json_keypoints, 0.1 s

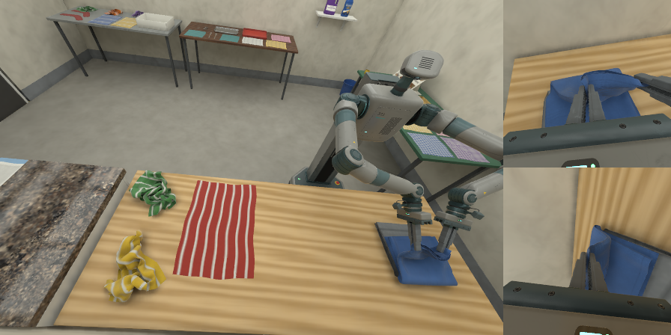R 761 28 954, 79 17 -60, -61 1 -80, 6. L 763 154 954, 72 -18 -67, -14 -98 12, 7. Base. Camera 1051 -793 1752, -63 5 -77, -5 99 11
{"right": {"points": [666.7, 7.8, 1025.6, 768.9, 27.6, 964.6, 753.0, 27.9, 943.6]}, "left": {"points": [676.7, 175.9, 1034.7, 760.7, 140.7, 955.4, 764.4, 167.6, 952.1]}, "base": [0.0, 0.0, 0.000]}

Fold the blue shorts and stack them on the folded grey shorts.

{"right": {"points": [637.6, 7.8, 1006.3, 740.4, 27.4, 946.2, 725.5, 27.6, 926.0]}, "left": {"points": [647.6, 174.8, 1016.5, 732.1, 139.6, 937.8, 736.0, 166.9, 934.5]}, "base": [0.0, 0.1, 0.000]}
